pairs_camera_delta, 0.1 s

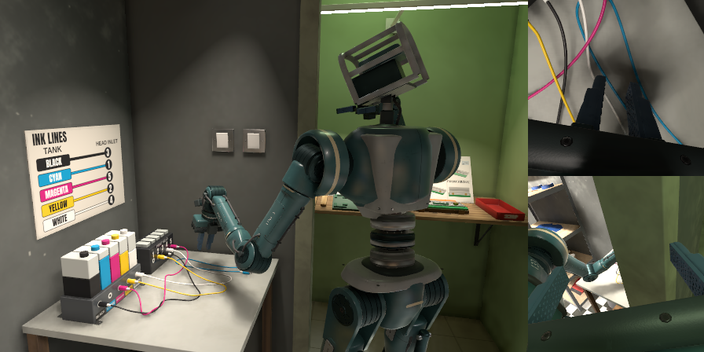R 323 -245 1367, -89 22 -41, -45 -17 88, 110. L -216 252 1304, -24 90 36, 86 3 51, 24. Base. Camera 570, 1 -98 -18

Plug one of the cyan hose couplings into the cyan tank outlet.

R: position x=+0 y=+0 z=+0 | L: position x=+34 y=+1 z=-4 rotation rx=-3.7 ry=+15.4 rz=+5.0
